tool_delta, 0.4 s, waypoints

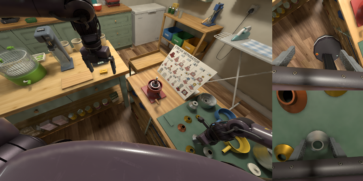R 407 670 93, -1 100 0, 88 0 47, 57. L -171 318 358, 0 100 0, 99 0 -12, 110. Base. Camera 692, 0 81 59, 100 0 0

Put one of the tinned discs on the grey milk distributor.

R630489425500500500491 L501500500500500500500 B500500500
